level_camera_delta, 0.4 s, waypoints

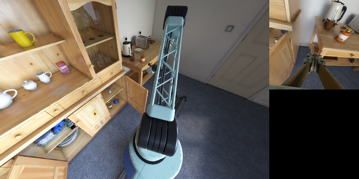R 131 785 1049, -44 65 61, 72 -15 68, 0. Camera 1584, 0 74 67, 100 0 0

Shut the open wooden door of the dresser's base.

R498551377478453482500
